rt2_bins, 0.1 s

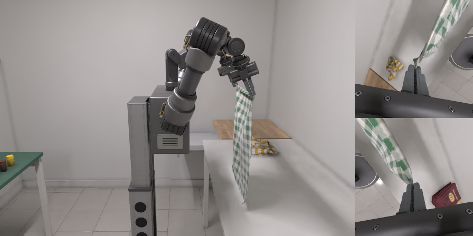R 399 -185 1408, 40 1 -92, 88 -26 39, 3. L 396 184 1392, 40 0 -92, -89 -26 -39, 2. Base. Camera 104 -1325 1609, -2 96 -26, 100 2 -1

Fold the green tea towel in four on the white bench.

0 130 128 119 128 129 128 242 130 128 119 128 130 128 247 128 128 128
